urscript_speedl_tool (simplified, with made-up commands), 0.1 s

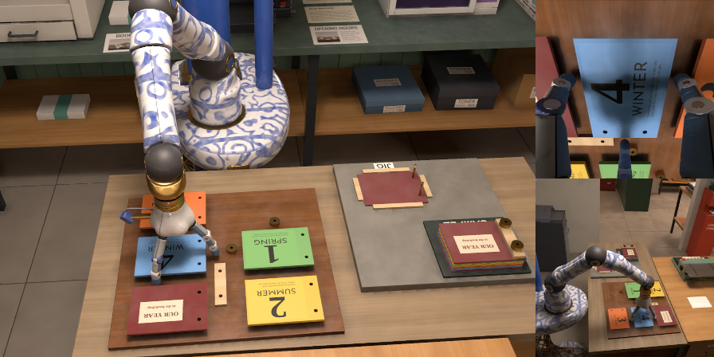R -198 957 847, -1 100 0, 43 0 90, 142, tips 0 -82 147, 71 41 147, -71 41 147. Base. Camera 995, 0 66 75, 100 0 0

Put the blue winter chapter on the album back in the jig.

speedl(in_tool([0.000, 0.000, 0.000, 0.00, 0.00, 0.00]), a=5)
rq_move(6)
set_thumb([0.000, 0.025, 0.009])
set_index([-0.029, -0.013, 0.011])
set_middle([0.000, 0.000, 0.000])
set_base([0.000, 0.000, 0.00])
